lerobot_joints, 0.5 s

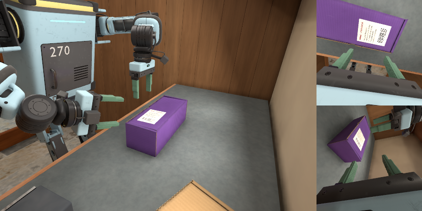R joints 111 54 -135 96 -148 -35 137, 505 -190 203, 32 91 -26, 9 25 96, 70. L joints 107 10 -101 81 97 -81 71, 479 3 204, 0 0 -100, 1 -100 0, 85. Torso joints 504. Base. Camera 841 -576 450, -41 82 -41, 89 46 3
{"right_j1.pos": 110.6, "right_j2.pos": 54.4, "right_j3.pos": -134.7, "right_j4.pos": 96.3, "right_j5.pos": -148.3, "right_j6.pos": -35.4, "right_j7.pos": 136.6, "right_grip.pos": 63, "left_j1.pos": 106.6, "left_j2.pos": 9.9, "left_j3.pos": -100.6, "left_j4.pos": 81.3, "left_j5.pos": 97.0, "left_j6.pos": -81.2, "left_j7.pos": 71.1, "left_grip.pos": 78, "t1.pos": 504.4, "forward.pos": 0.0, "left.pos": 0.0, "turn_left.pos": 0.0}

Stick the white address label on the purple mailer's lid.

{"done": true}
